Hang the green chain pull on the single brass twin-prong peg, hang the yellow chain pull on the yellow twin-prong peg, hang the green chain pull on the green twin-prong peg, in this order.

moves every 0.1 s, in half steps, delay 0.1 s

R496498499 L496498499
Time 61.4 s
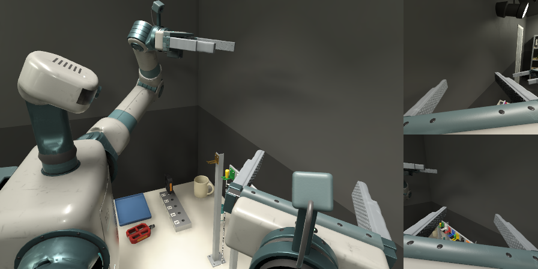C523 R538547334540507591590513459128e527618239 L515512428589507455455496411128e445560524

B496501500
B487503500
R494498500 B474505500
B461507500
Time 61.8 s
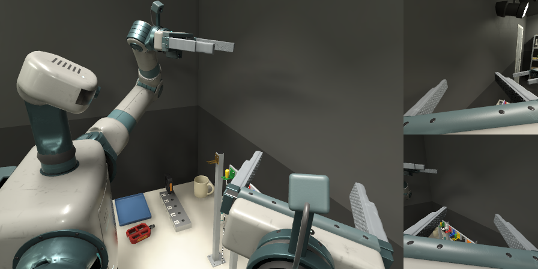C523 R535548334540507591590513459128e522618239 L512512428589508455455495411128e440559523

B450510500
B442512500
B437513499
B435513499
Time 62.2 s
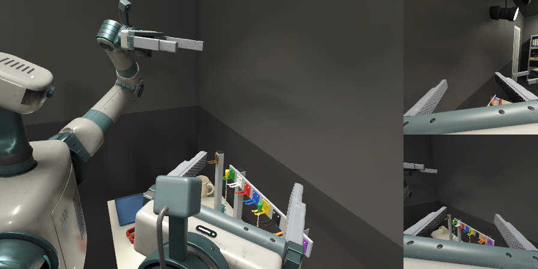C523 R509547333540507591590513459128e499618237 L486511426589507455455496411128e416559522

B435513500
B439512500
B445510500
B454509500
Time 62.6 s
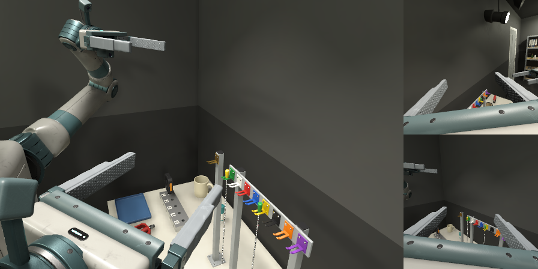C523 R484547331540507591590513459128e473618236 L461511425589507455455496411128e391559521

B465507500
B478504499
hold
hold
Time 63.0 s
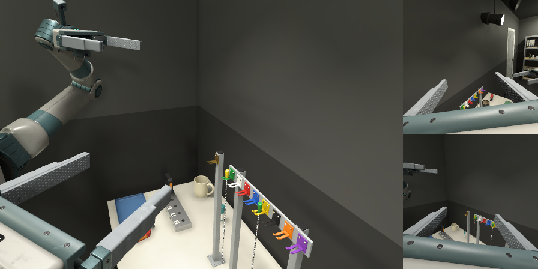C523 R473547331541507591590513459128e462618235 L450511424589507455455496411128e381560520

hold
hold
hold
hold
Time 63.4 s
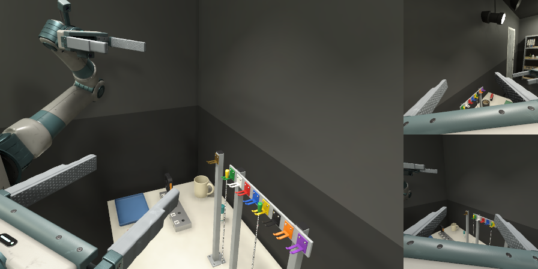C523 R475547330540507591590513459128e463618235 L452512424589507454455495411128e381559520

hold
hold
hold
hold
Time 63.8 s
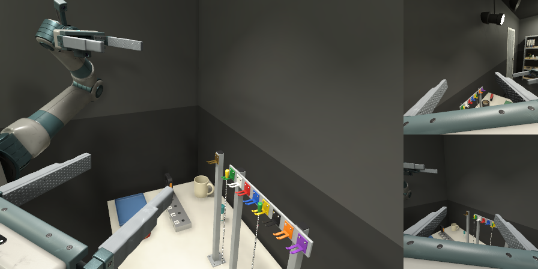C523 R474547330541507591590513459128e463618235 L451512424589507455455496411128e381559520

hold
hold
R506504506497502501500
R521512514495506502491
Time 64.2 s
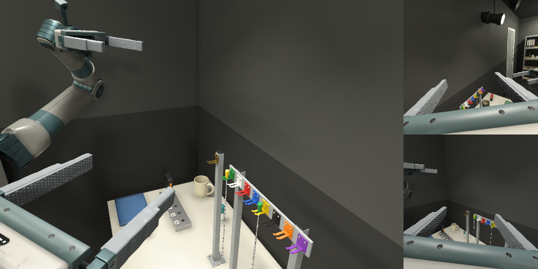C523 R474547331541507591590513459128e463618235 L451512424589507454455496411128e381559520

R548526528489514507500
R570538542486520510482
R586550556481528510500
R594558565481530512477e548470549
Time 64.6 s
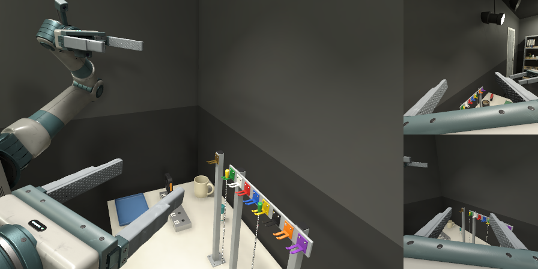C523 R484553336548516586585514450100e465614237 L451512424589507455455496411128e381559520

R593566573478532513500e561470568
R588574576478534513476
R578582579476534515500
R570588578476536515484
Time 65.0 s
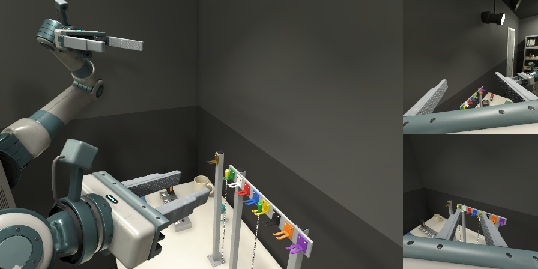C523 R499565349561530574574513434053e475610248 L451512424589507455455496411128e381559520

R566590577476536515500 L496498499
R567590575476536515496
R571586574476536515500e547474600
R576582574476534515500e539454586
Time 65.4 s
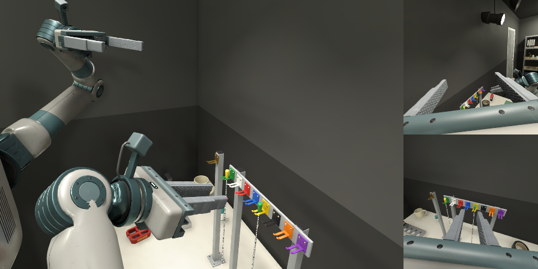C523 R511579361570544556559509420032e484607266 L451512424589507455455496411128e381559520

R576576567478534513500e532430560
R570568559478530513500e527430561
R556552545484524509500e520440545
R540536531489516507500e513450530
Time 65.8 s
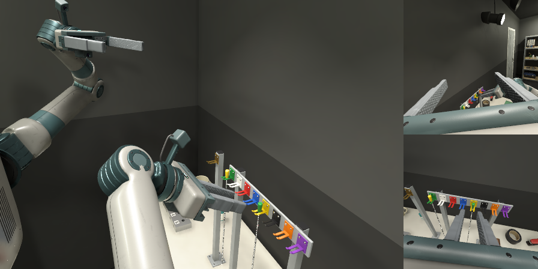C523 R522591372575555537544502410032e489597276 L451512424589507455455496411128e381559520

R520520516494510504500e507468517
R509508505e503482503
hold
R499498497500500500500
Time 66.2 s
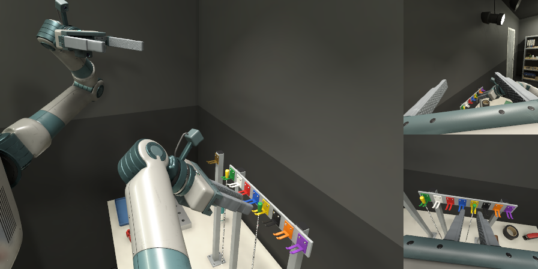C523 R525593374575557532540500408032e490592278 L451512424589507454455495411128e381559520

hold
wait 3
R496498494
hold
hold
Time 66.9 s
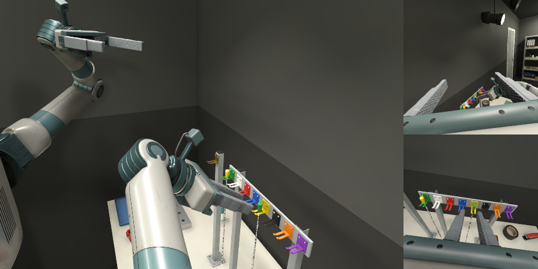C523 R525593374575557533540500408032e490592278 L451512424589507454455495411128e381559520

R497498497
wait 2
R503498497
R512502496
R524506498
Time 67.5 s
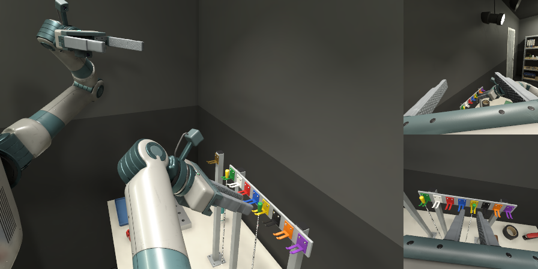C523 R526593374575558532540500408032e490592277 L451512424589507454455495411128e381559520

R535510502499500502500
R542512507
R543512511
R535510510
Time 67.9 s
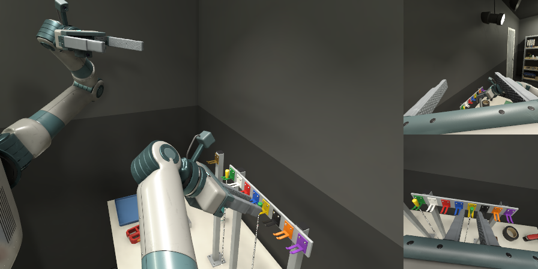C523 R532596375574559532540500408032e490593278 L451512424589507455455495411128e381559520

R524506509
hold
hold
hold
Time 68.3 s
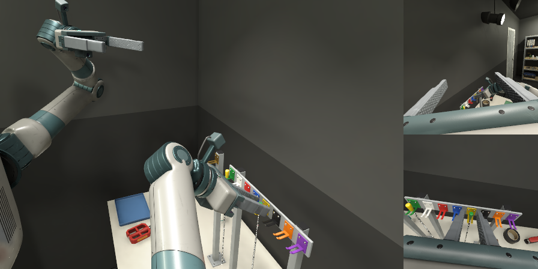C523 R536597376574558532540500408032e490594279 L451512424589507454455495411128e381559520

R499498497501500498468
hold
hold
hold
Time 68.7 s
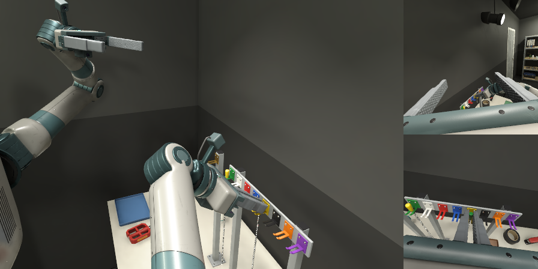C523 R536597376575558532540500408010e490594278 L451512424589507454455495411128e381559520

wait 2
R495494496
R493488495
R487486493
R483486490
R477490488
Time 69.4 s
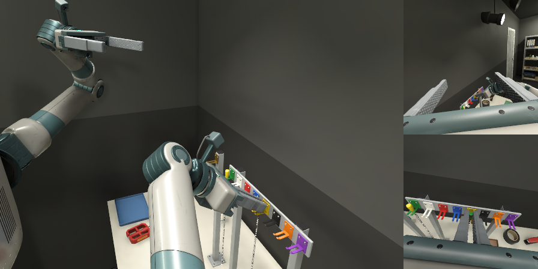C523 R535595376575558532540500408010e490594278 L451512424589507454455495411128e381559520

R473494486
R467496490
R462498499
R455498520
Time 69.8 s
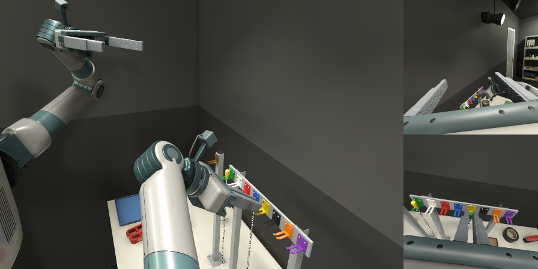C523 R531595374575558532540500408010e490593277 L451512424589507454455496411128e381559520

R446498544e511472546
R441498577e518452570
R437498601e516430586
R436498620e512418608
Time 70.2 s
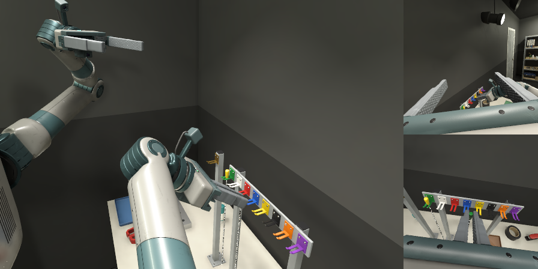C523 R523595382575558532540500408010e492587287 L451512424589507455455496411128e381559520

R438498627501500498500e507422617
R438496631e499420621
R439498629e491428626
R439496629503498499500e482430627
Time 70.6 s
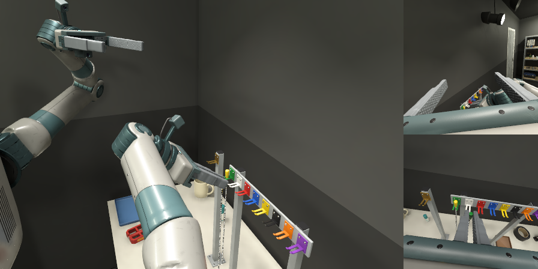C523 R513595403576557532539500408010e492573307 L451512425589507455455495411128e381559520

R441498625e475434625
R445498614503498499500
R452498598
R464496570
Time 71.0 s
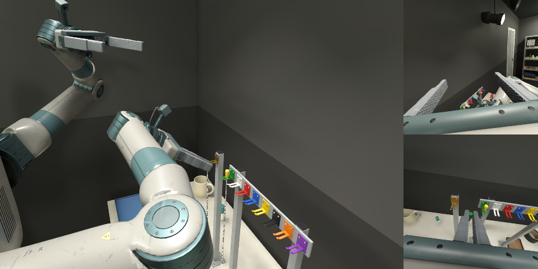C523 R504595424576556533540500408010e488565327 L451512425589507455455495411128e381559520

R478498545501500498500
R488496521
hold
hold
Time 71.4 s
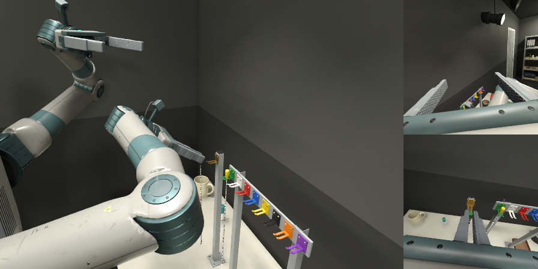C523 R500595432576556533540500408010e486564333 L451512424589507455455495411128e382559520

R496498499
hold
hold
R501498498
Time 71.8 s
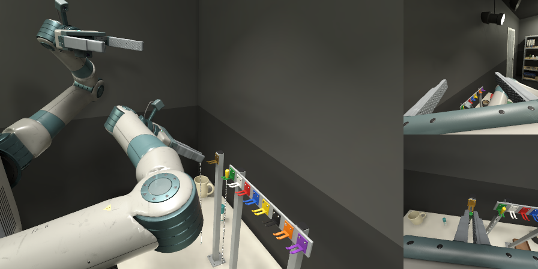C523 R500595432576556533540500408010e486564334 L451512424589507454455495411128e381559520

R504498499
R514498503
R519498507
R526498509
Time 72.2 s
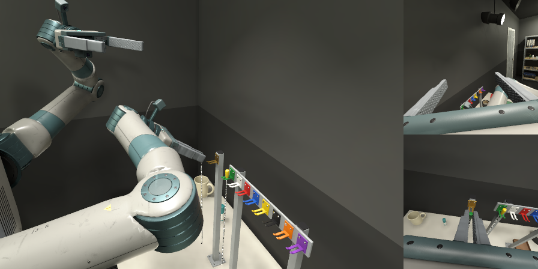C523 R502595433576556533540500408010e486565334 L451512424589507455455495411128e382559520

R530498511
R530498511
R530500511
R523504508
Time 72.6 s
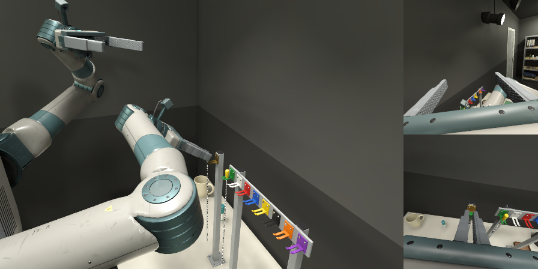C523 R507595435576556533540500408010e486565334 L451512424589507455455495411128e382559520

R517508506
R510510501
R504508499
hold
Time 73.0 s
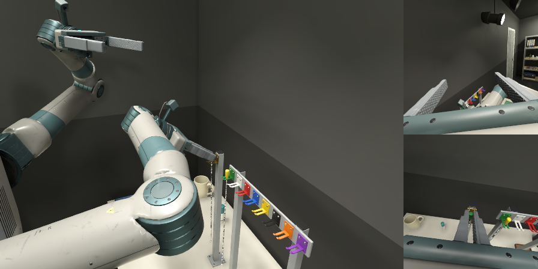C523 R510596436576556533540500408010e486567334 L451512424589507455455495411128e382559520

R499502497502500501522
hold
hold
hold
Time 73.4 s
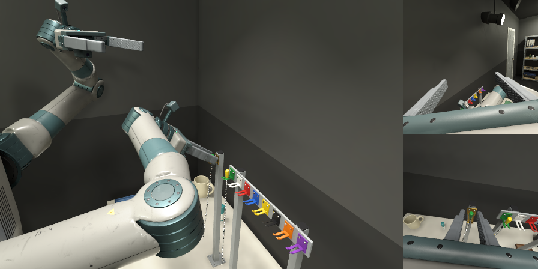C523 R510597436576556533540500408032e486567334 L451512424589507454455495411128e382559520

hold
hold
hold
R490494492
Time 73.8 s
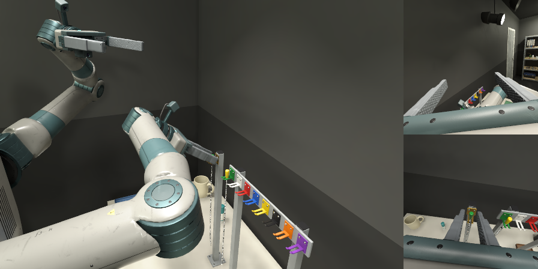C523 R510597436576556533540501408032e486567334 L451512424589507454455495411128e382559520

R481490487
R465484479
R456482467
R466482447
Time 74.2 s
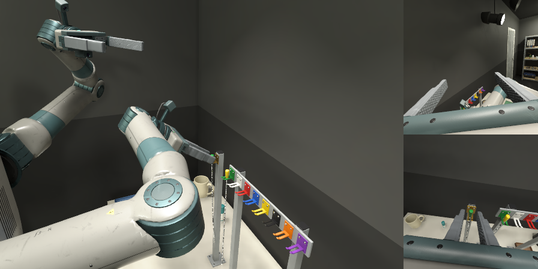C523 R506595434576556533540501408032e486566333 L451512424589507454455495411128e382559520

R486486427e512486443
R513492403e519494411
R533496389499500502500
R538498393
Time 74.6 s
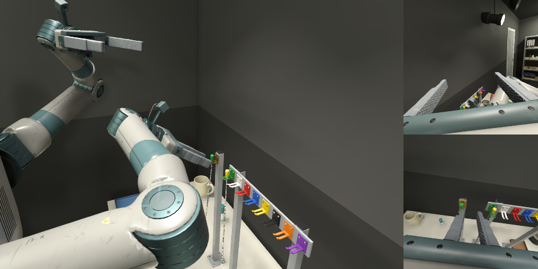C523 R506594421576556534540501408032e489565321 L451512424589507454455495411128e382559520

R533498412
R520500443499500502500
R508498471
R502498488
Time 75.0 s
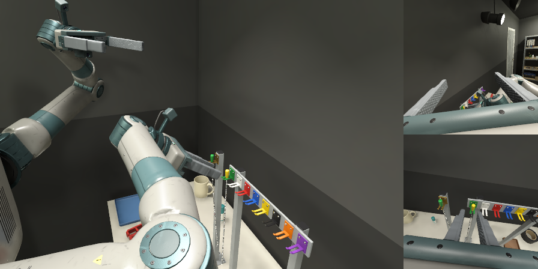C523 R510594410575556534540501408032e491566309 L451512424589507454455496411128e381559520

hold
hold
hold
hold
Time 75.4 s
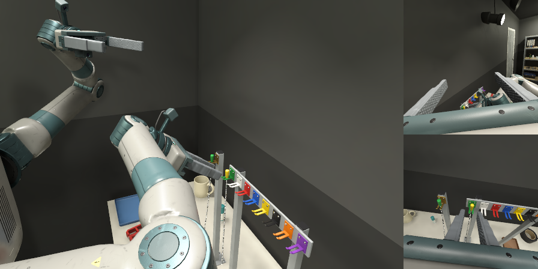C523 R511594409575557533540501408032e491566308 L451512425589507454455495411128e381559520

hold
hold
hold
hold
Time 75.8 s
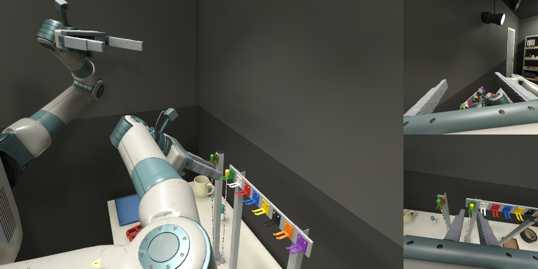C523 R511594409575557533540501408032e491566308 L451512424589507454455495411128e381559520

hold
hold
hold
hold
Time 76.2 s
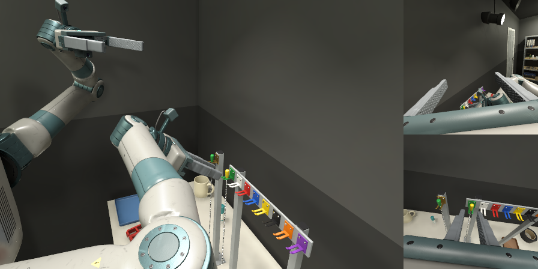C523 R511594409575557533540501408032e491566308 L451512424589507454455495411128e381559520

hold
hold
hold
hold
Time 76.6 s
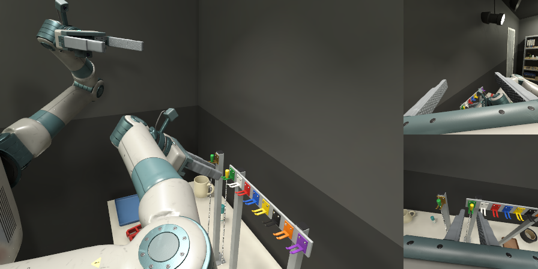C523 R511594409575557533540501408032e491566308 L451512424589507454455495411128e381559520

hold
R503500499
R508502501498500499500
R520506505
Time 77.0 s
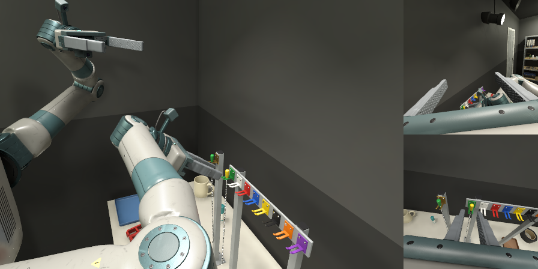C523 R511594409575557533540501408032e491566308 L451512424589507454455495411128e381559520

R528508510
R536510513
R536510513500500500500
R531508509
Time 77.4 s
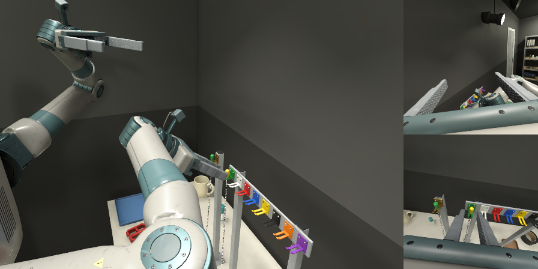C523 R517596412575557533540500408032e491568309 L451512424589507455455495411128e381559520

R521504507
R512502502
hold
hold
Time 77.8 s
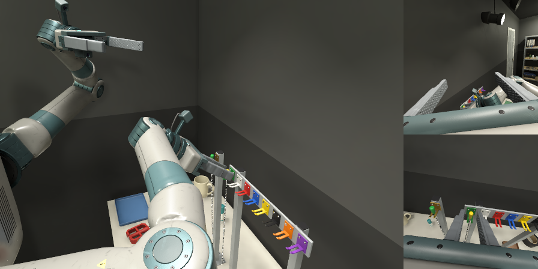C523 R520597413575557533540500408032e491569310 L451512424589507455455495411128e381559520

hold
R497498497500500500468
hold
hold
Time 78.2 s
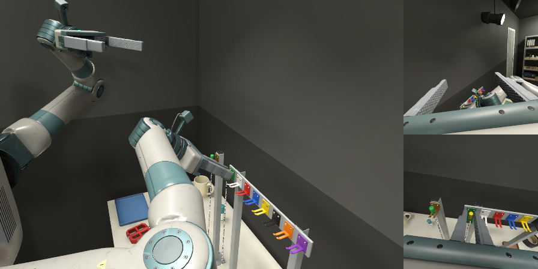C523 R520597413575557533540500408010e491569310 L451512424589507454455495411128e381559520

hold
hold
hold
hold
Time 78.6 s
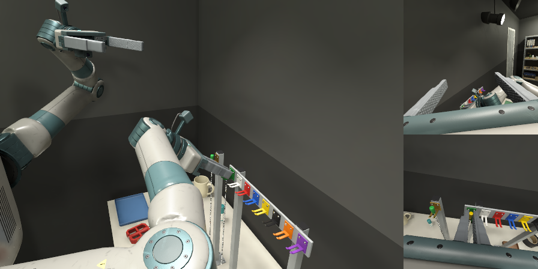C523 R520597413575557533540500408010e491569310 L451512424589507454455495411128e381559520

R497492497
R495488496
R489486494
R483488490
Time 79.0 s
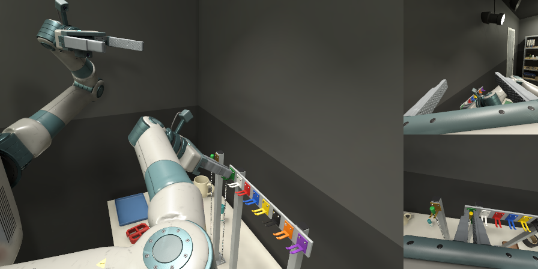C523 R519596413575557533540500408010e491568310 L451512424589507454455495411128e381559520

R477490488
R472492484
R471496481
R473498475e499490485
